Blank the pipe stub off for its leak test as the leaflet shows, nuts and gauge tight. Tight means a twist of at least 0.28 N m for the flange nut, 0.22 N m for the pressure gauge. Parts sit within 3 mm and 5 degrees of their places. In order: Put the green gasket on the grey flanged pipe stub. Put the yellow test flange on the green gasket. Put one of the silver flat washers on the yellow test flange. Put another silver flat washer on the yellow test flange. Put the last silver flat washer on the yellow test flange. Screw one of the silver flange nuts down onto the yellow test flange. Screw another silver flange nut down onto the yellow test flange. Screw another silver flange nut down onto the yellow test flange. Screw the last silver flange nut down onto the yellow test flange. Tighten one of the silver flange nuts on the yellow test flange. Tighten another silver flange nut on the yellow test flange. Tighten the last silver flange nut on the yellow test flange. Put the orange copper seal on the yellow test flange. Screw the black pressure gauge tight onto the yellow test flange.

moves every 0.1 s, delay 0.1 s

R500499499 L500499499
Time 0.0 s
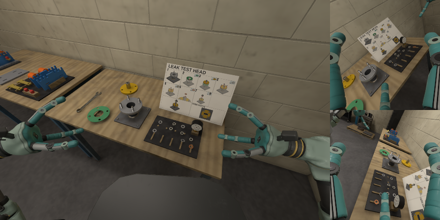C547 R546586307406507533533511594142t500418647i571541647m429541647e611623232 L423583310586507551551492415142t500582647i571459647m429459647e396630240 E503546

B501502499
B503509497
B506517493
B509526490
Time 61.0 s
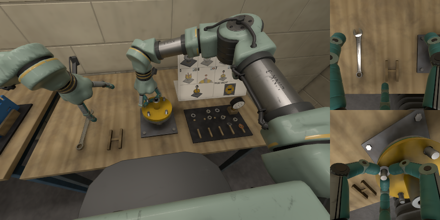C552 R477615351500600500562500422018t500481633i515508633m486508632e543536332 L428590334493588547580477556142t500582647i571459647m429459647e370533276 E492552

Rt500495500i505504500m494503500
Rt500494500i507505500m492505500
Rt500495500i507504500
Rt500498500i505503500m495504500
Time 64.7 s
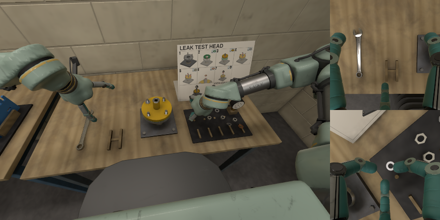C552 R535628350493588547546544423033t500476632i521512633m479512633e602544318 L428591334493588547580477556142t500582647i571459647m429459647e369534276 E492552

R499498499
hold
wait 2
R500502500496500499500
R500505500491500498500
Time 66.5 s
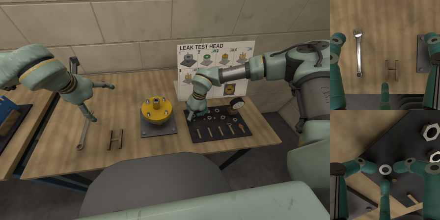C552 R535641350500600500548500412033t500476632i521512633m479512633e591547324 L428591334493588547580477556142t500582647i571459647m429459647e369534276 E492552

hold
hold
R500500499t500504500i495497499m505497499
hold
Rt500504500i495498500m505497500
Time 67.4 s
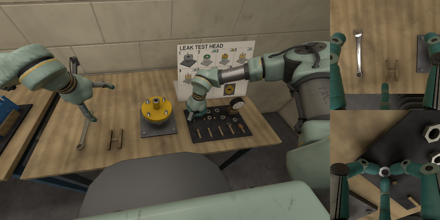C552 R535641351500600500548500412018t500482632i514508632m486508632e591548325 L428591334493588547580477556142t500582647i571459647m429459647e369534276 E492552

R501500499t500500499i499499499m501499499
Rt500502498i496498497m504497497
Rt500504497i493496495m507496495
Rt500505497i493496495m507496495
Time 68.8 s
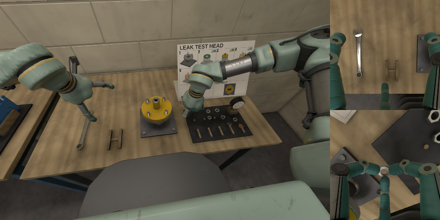C552 R525625347495598518548518414017t500482632i514508632m486508632e590538324 L428590334493588547580477556142t500582647i571459647m429459647e369533276 E492552

R460461484516500508500
R459460484512499509500
R457458485504499507500e473477505
R457459486497499504500e469475505
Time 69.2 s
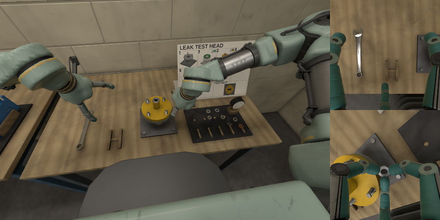C552 R508609342484592536545539420017t500482632i514508632m486508632e583530326 L428590334493588547580477556142t500582647i571459647m429459647e369533276 E492552

R456464487490500499500
R457472487485499496500
R459482487482500493500
R462490488481500492500
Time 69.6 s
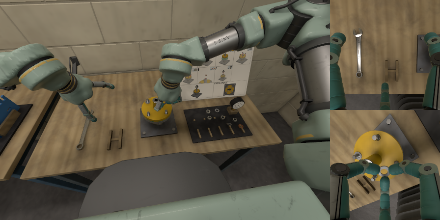C552 R493599337488597521546524415017t500482632i514508632m486508632e567522328 L428591334493588547580477556142t500582647i571459647m429459647e370533276 E492552

R464497489482500490500
R466503490484500491500
R476512492490499494500
R488519495495500497500
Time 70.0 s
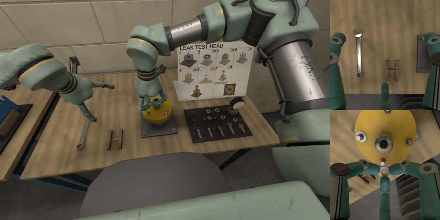C552 R480600333499600501548502412017t500482632i514508632m486508632e549524329 L428591334493588547580477556142t500582647i571459647m429459647e370533276 E492552

R499516497
hold
hold
hold
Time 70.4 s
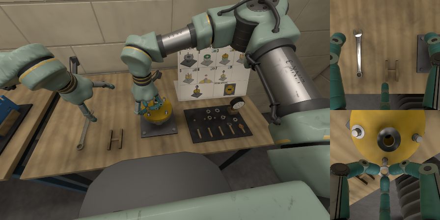C552 R480604332500600500547500412017t500482632i514508632m486508632e547526330 L428591334493588547580477556142t500582647i571459647m429459647e370533276 E492552

hold
R500499499
R501501499
R502504499
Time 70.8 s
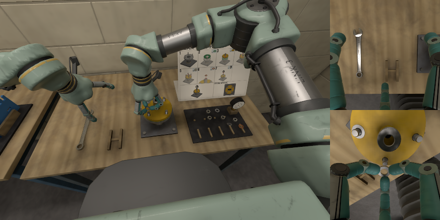C552 R480604332500600500547500412017t500482632i514508632m486508632e547527330 L428591334493588547580477556142t500582647i571459647m429459647e370533276 E492552

R502505499
R502506499
R501506499
R501506498
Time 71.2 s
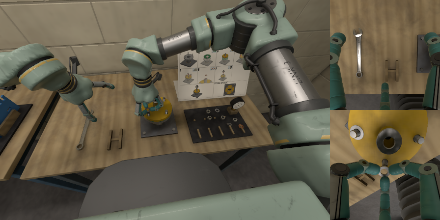C552 R480607332500600500547500412017t500482632i514508632m486508632e547528331 L428591334493588547580477556142t500582647i571459647m429459647e370533276 E492552

R501505499
R502505499
R502506499
R502506499
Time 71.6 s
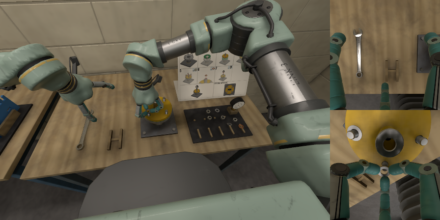C552 R480609332500600500547500412017t500482632i514508632m486508632e547529331 L428591334493588547580477556142t500582647i571459647m429459647e370533276 E492552

R501506499
R501505499
R501505499
R501505499
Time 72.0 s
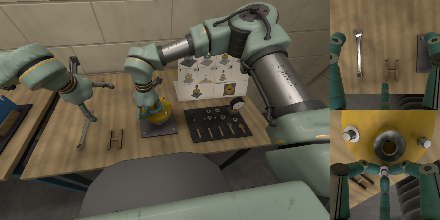C552 R480612332500600500547500412017t500482632i514508632m486508632e547531331 L428591334493588547580477556142t500582647i571459647m429459647e370533276 E492552

R501506499
R501506499
R501506499
hold
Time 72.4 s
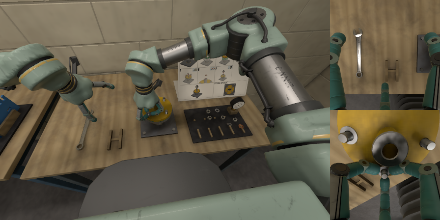C552 R480614332500600500547500412017t500482632i514508632m486508632e547533332 L428591334493588547580477556142t500582647i571459647m429459647e370533276 E492552

hold
R501499499
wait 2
Rt500503498i495498497m505497497
Rt500501499i499499499m501499499
Rt500499500i501501500m499501500
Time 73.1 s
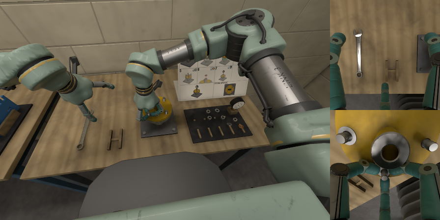C552 R480615332500600500547500412018t500482632i514508632m486508633e546534332 L428591334493588547580477556142t500582647i571459647m429459647e370533276 E492552

Rt500497500i502501500m498501500
Rt500496500i504502500m496502500
Rt500495500i506504500m494504500
Rm495503500
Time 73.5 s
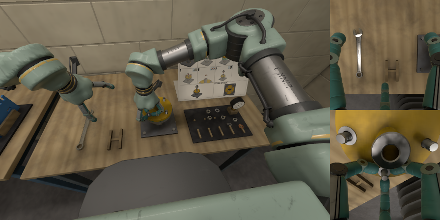C552 R480615332500600500547500412023t500479632i517509632m484509632e547534332 L428591334493588547580477556142t500582647i571459647m429459647e370533276 E492552

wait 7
R502499499
hold
hold
hold
R501488499
